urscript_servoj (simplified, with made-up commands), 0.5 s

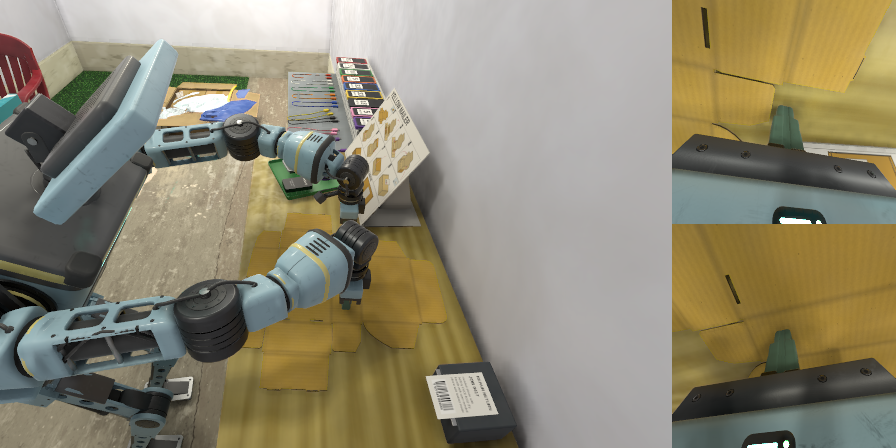R joints 129 2 -105 45 -76 86 -133, 658 -66 865, 0 -4 -100, 10 99 -4, 0. L joints 130 16 -108 46 -76 84 -157, 688 199 862, 1 3 -100, 11 99 3, 0. Torso joints 329. Base. Camera 533 -545 1582, 12 72 -68, 99 -10 7
right: servoj([2.2525, 0.0422, -1.8290, 0.7846, -1.3336, 1.5074, -2.3227])
right: rq_move(255)
left: servoj([2.2630, 0.2706, -1.8786, 0.8026, -1.3205, 1.4700, -2.7481])
left: rq_move(255)
set_torso([0.329])
set_base([0.000, 0.000, 0.0000])

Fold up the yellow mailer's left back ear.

right: servoj([2.2443, 0.0389, -1.8322, 0.7786, -1.3344, 1.5045, -2.3255])
left: servoj([2.2649, 0.2587, -1.8764, 0.8122, -1.3190, 1.4724, -2.7275])
left: rq_move(254)
